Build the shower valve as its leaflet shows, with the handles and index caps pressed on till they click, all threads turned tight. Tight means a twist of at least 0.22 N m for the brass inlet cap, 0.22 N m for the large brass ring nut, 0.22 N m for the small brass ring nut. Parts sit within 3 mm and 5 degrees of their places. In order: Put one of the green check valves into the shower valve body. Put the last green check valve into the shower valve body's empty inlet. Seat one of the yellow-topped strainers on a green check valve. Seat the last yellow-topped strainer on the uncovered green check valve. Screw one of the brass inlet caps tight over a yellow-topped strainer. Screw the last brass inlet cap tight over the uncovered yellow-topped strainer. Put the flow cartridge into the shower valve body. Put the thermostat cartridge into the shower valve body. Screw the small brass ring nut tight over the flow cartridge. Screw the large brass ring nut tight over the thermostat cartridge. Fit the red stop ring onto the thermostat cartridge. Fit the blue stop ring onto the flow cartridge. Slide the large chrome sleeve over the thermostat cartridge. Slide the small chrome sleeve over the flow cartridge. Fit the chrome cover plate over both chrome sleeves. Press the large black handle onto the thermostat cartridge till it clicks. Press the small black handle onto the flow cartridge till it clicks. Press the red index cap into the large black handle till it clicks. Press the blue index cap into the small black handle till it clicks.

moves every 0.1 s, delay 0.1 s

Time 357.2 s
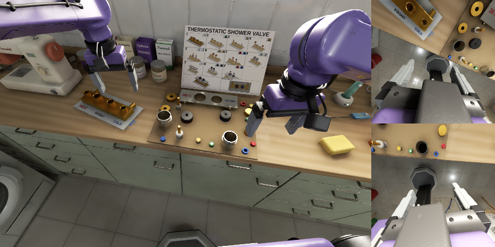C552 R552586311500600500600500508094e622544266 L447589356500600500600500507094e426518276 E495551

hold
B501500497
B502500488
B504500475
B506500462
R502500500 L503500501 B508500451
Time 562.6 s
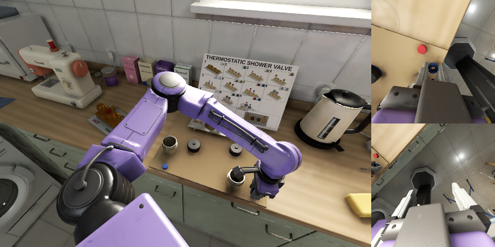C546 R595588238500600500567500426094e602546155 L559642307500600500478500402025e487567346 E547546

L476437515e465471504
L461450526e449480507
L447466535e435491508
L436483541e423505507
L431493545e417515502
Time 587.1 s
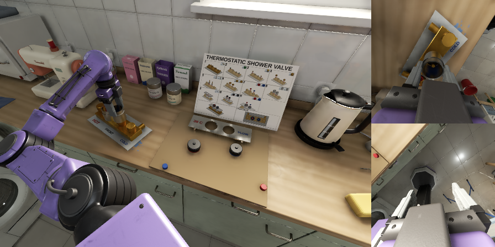C546 R595587238500600500567500426094e602546155 L425622388500600500478500402052e398589311 E547546

L500511500
L500511500
L500511500
L500511500
L500511499e501507498
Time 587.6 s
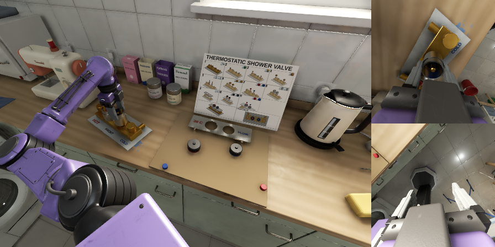C546 R595587238500600500567500426094e602546155 L425627388500600500478500402052e398591311 E547546

L500510499e502509499
L500507500e501505499
Le501502501
hold
hold
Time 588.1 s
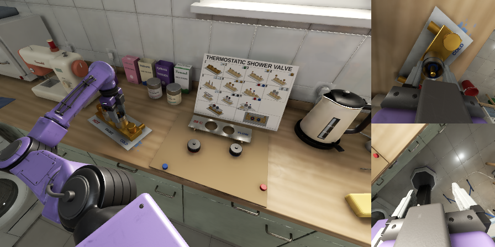C546 R595588238500600500568500426094e602546155 L425631388500600500478500402052e398594310 E547546

L500500499500500500510
hold
hold
hold
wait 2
L500490500
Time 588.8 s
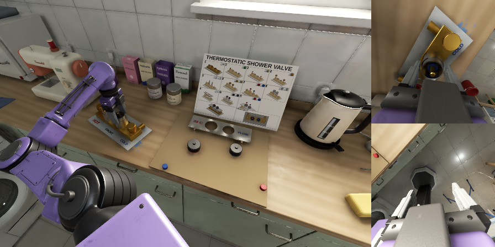C546 R595588238500600500567500426094e602546155 L425631388500600500478500402062e398594310 E547546

L500480500
L500470500
L502468500
L506476499
L513488499500500500532
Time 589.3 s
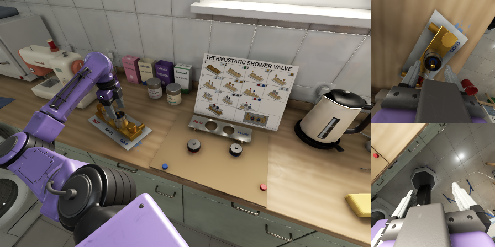C546 R595588238500600500567500426094e602546155 L425622388500600500478500402062e398590311 E547546

L527497497500501500500
L542500495500502500500
L560500493
L572499492500503500500
L580500492
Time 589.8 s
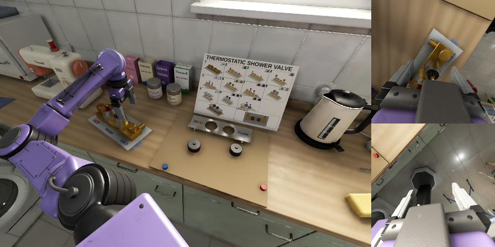C546 R595588238500600500567500426094e603546155 L441620386500600500477500403094e399587315 E547546

L582500492499503500500
L583500493499503500500
L584500494500503499500
L584500496500503499500
L584500497500503499500
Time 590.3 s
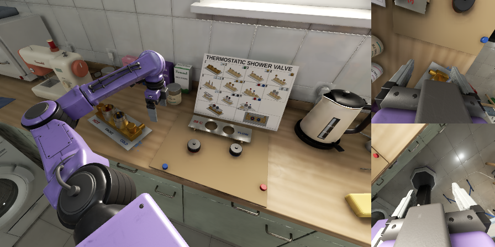C546 R595588238500600500568500426094e602546155 L475620383499600500473500404094e409579329 E547546

L584500498500503499500
L584500499500503499500
L584500501501503499500
L584503502501503499500
L582512504501503499500
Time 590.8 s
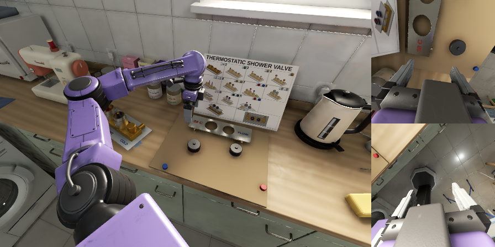C546 R595588238500600500567500426094e602546155 L510620382499600499468499405094e432570345 E547546

L577524505
L564536505501502499500
L550544505e548514505
L531540504
L517530503
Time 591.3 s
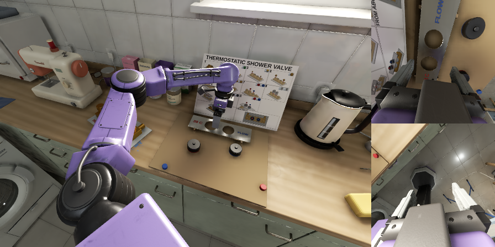C546 R595588238500600500568500426094e602546155 L538633384499600499466499406094e459569351 E547546

L506517502
hold
hold
hold
hold
L500501501
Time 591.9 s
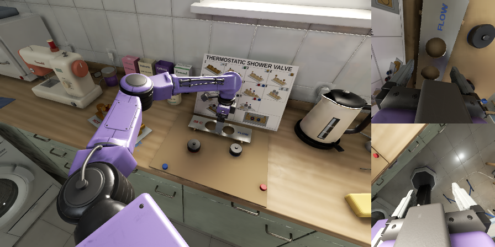C546 R595588238500600500568500426094e602546155 L541639384500600500465500406094e464572352 E547546

L500504501500501500500
L500512501
L500519500
L500522500
L500521500
L500514500
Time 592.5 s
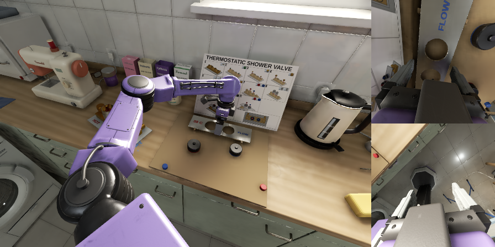C546 R595588238500600500567500426094e602546155 L541644384500600500465500406094e465574352 E547546

hold
hold
hold
L499500500500500500480
hold
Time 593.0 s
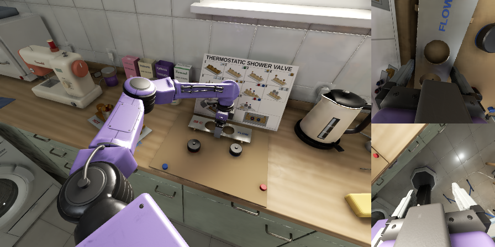C546 R595588238500600500567500426094e602546155 L541647384500600500465500406094e466575352 E547546

hold
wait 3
L500489500
L500477500
L499457499e494488500
L496443497
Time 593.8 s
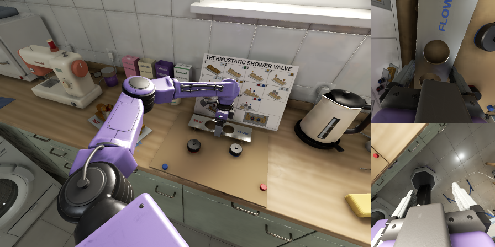C546 R595588238500600500567500426094e602546155 L540645384500600500465500406086e465574351 E547546

L487437491500501500500
L474441486500502500500
L456458481499503500500
L439475480499504500500
L425490483499505500500
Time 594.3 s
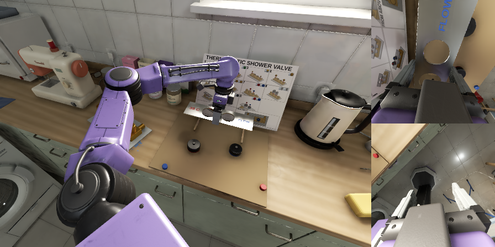C546 R595588238500600500567500426094e602546155 L533622381500600501463501407086e454566351 E547546

L418496488499505500500
L415499494499505501500
L414500499499505501500
L414500504499506501500
L414500507499506501500
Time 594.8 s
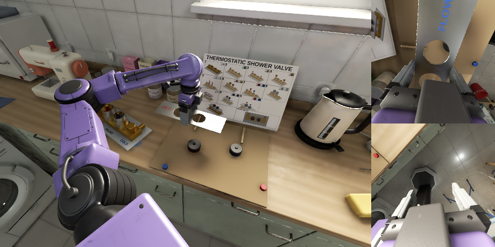C546 R595588238500600500568500426094e602546155 L501620376501600501456501410086e424572341 E547546

L414500511500505501500e455524459
L414500513500505501500
L414500516500505501500
L415499517500505501500
L415500519500505501500
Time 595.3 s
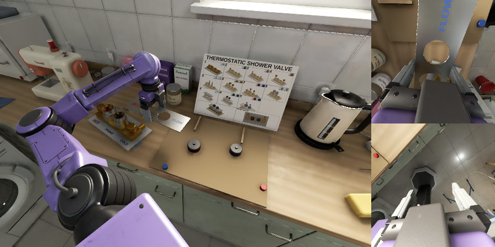C546 R595588238500600500567500426094e602546155 L465620381501600500449501414086e405583324 E547546

L416499520500505501500
L418500521500505501500
L423500521500505501500
L434500518500504501500
L449501514500503501500
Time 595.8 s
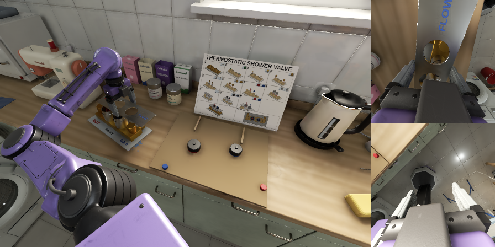C546 R595588238500600500567500426094e603546155 L431620390500600500443500418086e400589316 E547546

L467505509
L482511505501501500500
L492516502
L497517500e501511498
L500512500
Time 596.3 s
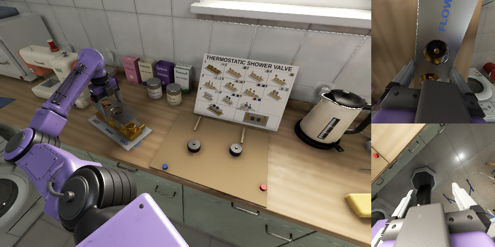C546 R595588238500600500567500426094e602546155 L417623394500600500440500420086e400591315 E547546

hold
L501501500
hold
L500499499
hold
L500500499503500498500
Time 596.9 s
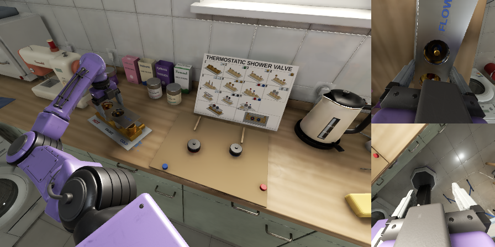C546 R595588238500600500567500426094e602546155 L417627394500600500440500420086e400593314 E547546

L500500499508501494500
L500501498511501492500
L500502498509501493500
L500503499
L501503501
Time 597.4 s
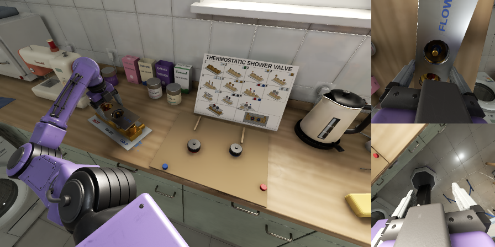C546 R595588238500600500567500426094e603546155 L417627394508599511440513421086e400599310 E547546

L501502502
L501503502
L501504500499500501500
L500505499497500502500
L500505499495500504500
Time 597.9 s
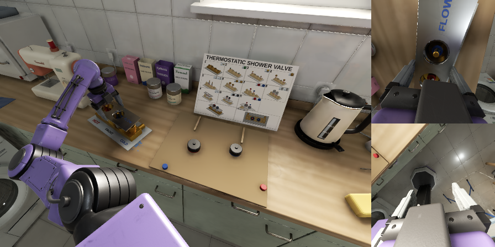C546 R595588238500600500568500426094e602546155 L417629394508599510440513421086e400600309 E547546

L499506499493500506500
L500506499493500506500
L499506499494500505500
L500505499496500503500
hold
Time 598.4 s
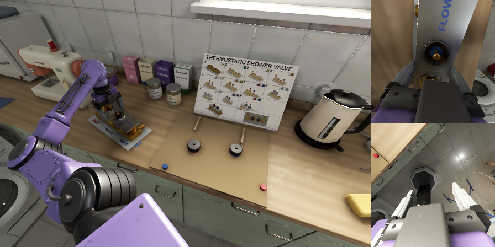C546 R595588238500600500567500426094e602546155 L417632394501600501439502421086e400596312 E547546

hold
hold
L500500499500500500510
hold
hold
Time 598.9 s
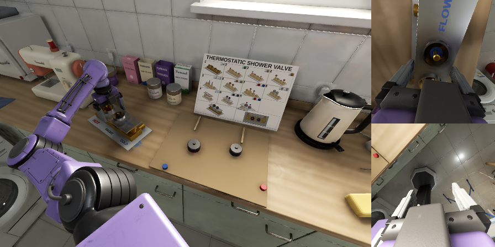C546 R595588238500600500567500426094e602546155 L416633394500600500439500421094e400595313 E547546

L500500500
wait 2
L500490500
L500479500
L500468500
L502464500
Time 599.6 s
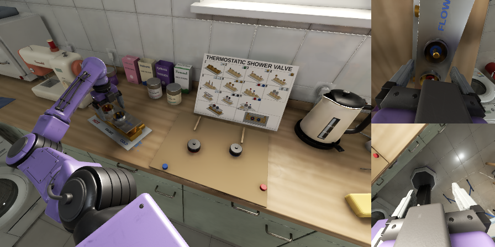C546 R595588238500600500567500426094e602546155 L416629394500600500439500421094e400594313 E547546

L505472498
L511483496499499500474
L524494491e500500500
L538498486e499500498
L554500480500498500500
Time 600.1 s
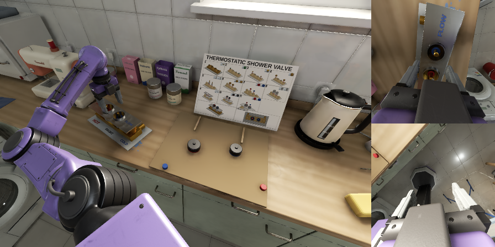C546 R595588238500600500568500426094e602546155 L421620392500600500440500420068e400590315 E547546

L565500475
L573500472500497500500
L576500470
L578500470499497499500
L578501470
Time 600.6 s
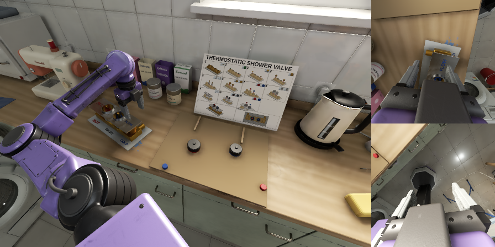C546 R595588238500600500567500426094e602546156 L449620382499600501442500418068e400587316 E547546

L578501470499498499500
L578501470500498499500
L578500470500497499500
L578501471
L575506472499498499500
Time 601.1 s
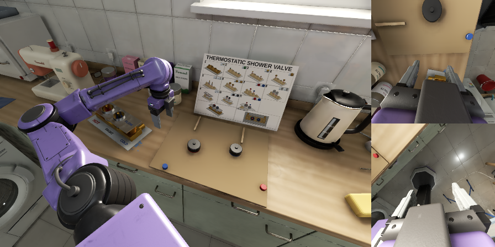C546 R595588238500600500567500426094e602546155 L481620369499600500446500416068e408580328 E547546

L570514473499498499500
L558527477500498499500
L545536482
L529535489500499499500
L516528494
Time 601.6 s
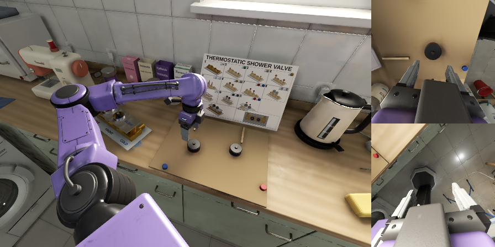C546 R595588238500600500568500426094e602546155 L506629360499600500448500415068e423574341 E547546

L507516498
hold
L500502500
hold
hold
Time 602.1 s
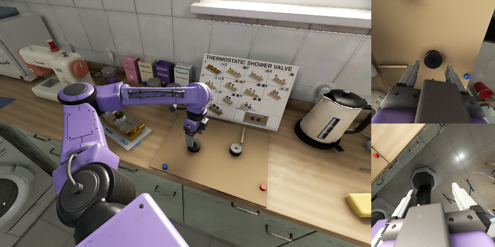C546 R595588238500600500568500426094e602546155 L509635359500600500448500415068e427574343 E547546

L500502500
L500504500
L500513500
L500521500
L500526500
L500524500
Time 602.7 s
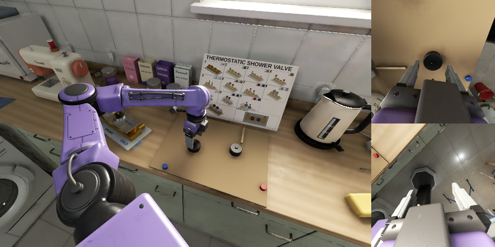C546 R595588238500600500567500426094e602546155 L509638359500600500448500415068e427574343 E547546

L500522500
L500520500
L500514500
hold
hold
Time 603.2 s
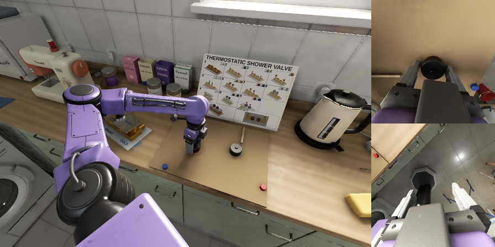C546 R595588238500600500567500426094e602546155 L509647359500600500448500415068e428576344 E547546

hold
L500500500500500500477
hold
hold
hold
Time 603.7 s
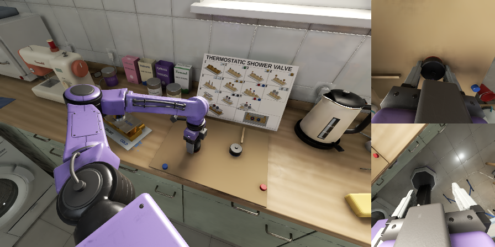C546 R595588238500600500568500426094e602546155 L509648359500600500448500415055e428576344 E547546

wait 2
L500489500
L499476500
L494457502
L485444505
L469436512500499500500
L454436519
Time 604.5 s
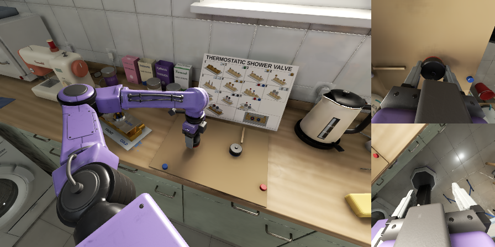C546 R595588238500600500567500426094e602546155 L507637359500600500448500415055e425574342 E547546

L438451525500498501500
L427468530
L421485532
L419494533500498501500e468518465
L418499533
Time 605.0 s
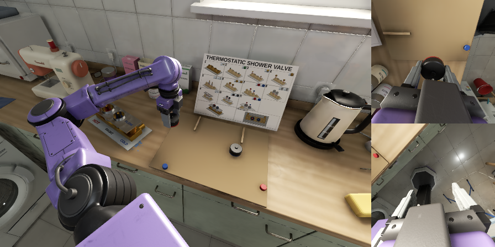C546 R595588238500600500568500426094e602546155 L483617370501600500450501414055e410580331 E547546

L417500533500498501500
L417500533500498501500
L417500533
L417500533500498501500
L418500533500498501500
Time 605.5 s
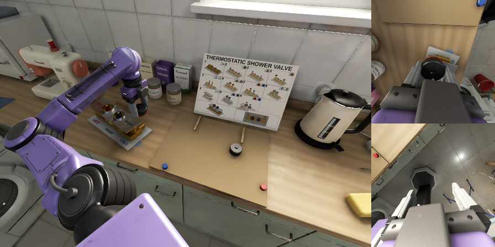C546 R595587238500600500567500426094e602546155 L449617384501600500452500412055e401586319 E547546

L419500532
L424500530501498501500
L435501525
L449502520e507504510
L467506513
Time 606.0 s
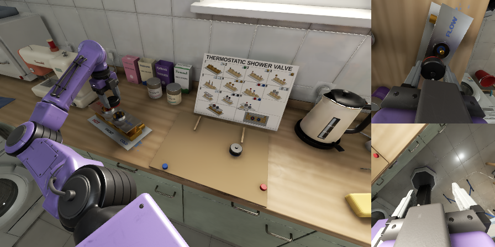C546 R595587238500600500568500426094e602546155 L417617397501600500454500411055e402587318 E547546

L481510507
L492509503
hold
hold
hold
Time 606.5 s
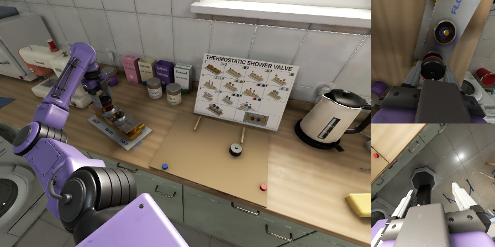C546 R595588238500600500567500426094e602546155 L408620400500600500454500411055e403589320 E547546

L500501500
L500503500
L500507500
L500510500
L500512499
L500511499
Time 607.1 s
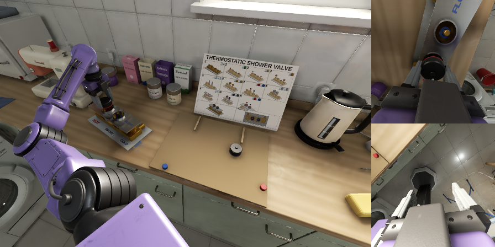C546 R595588238500600500568500426094e602546155 L408622400500600500454500411055e403590320 E547546

L500511499
L500511500
L500511500
L500511500
L499512500
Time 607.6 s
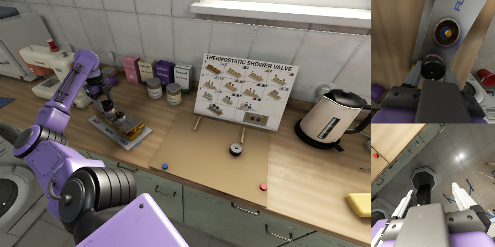C546 R595588238500600500567500426094e602546156 L408626401500600501454501411055e403591319 E547546

L499511500
L500506500
L500501500
L500500500
hold
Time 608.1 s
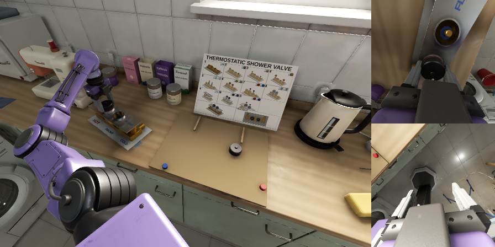C546 R595588238500600500568501426094e602546156 L408626401500600501454501411055e402591319 E547546

hold
hold
L500499500
L500498500
hold
hold
L500499500499500500511
hold
L500500500
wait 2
